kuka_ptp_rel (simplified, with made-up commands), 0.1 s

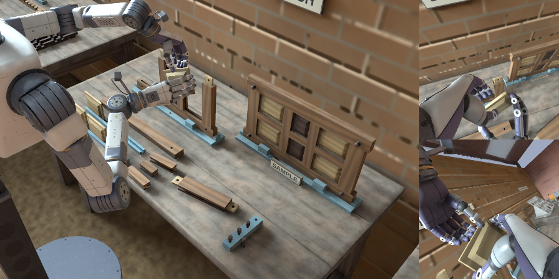R joints 11 11 -45 108 -81 -71 139, 566 -101 292, 99 13 -10, 17 -87 47, 96, tips 15 -20 118, 21 112 120, 4 111 123, -13 111 120, -28 105 102. L joints 78 15 -71 94 54 -80 89, 576 -92 339, -11 -44 -89, -99 -7 16, 36, tips 15 -21 124, 21 -72 125, 4 -72 125, -12 -73 121, -28 -75 109. Torso joints 740. Base. Camera -209 -1052 1098, 52 54 -66, 72 -69 1

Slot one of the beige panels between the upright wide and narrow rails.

R: SET_ring({ring_x 1.1, ring_y 0.6, ring_z -0.9})
L: PTP_REL {A1 -0.68, A2 -0.59, A3 -0.54, A4 -0.35, A5 -0.94, A6 0.50, A7 0.41}
L: GRIP(36.0)
